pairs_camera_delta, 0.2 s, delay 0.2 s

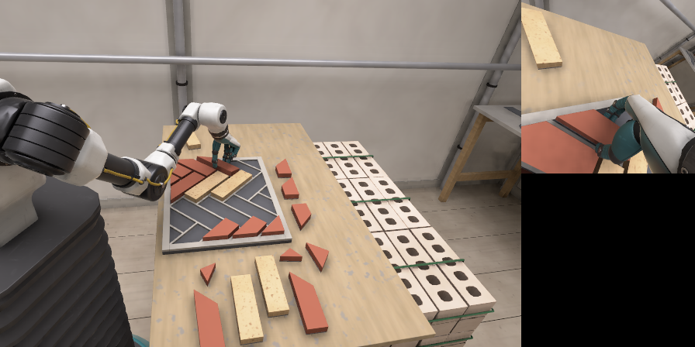R -144 -40 1233, -20 89 41, 52 -26 82, 46, tips 15 16 125, 23 77 126, 6 77 125, -10 43 56, -22 42 51. Base. Camera 1616, 8 -82 -57

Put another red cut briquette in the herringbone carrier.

position x=+19 y=-29 z=-9 rotation rx=+2.2 ry=+3.4 rz=+0.3 grip=+29 thumb thumb_x=+0 thumb_y=-15 thumb_z=+0 index index_x=+0 index_y=+14 index_z=+0 middle middle_x=+0 middle_y=+15 middle_z=+0 ring ring_x=+0 ring_y=-2 ring_z=+4 little little_x=+1 little_y=-3 little_z=+4 | base forward=+0 left=+0 turn_left=+0.0
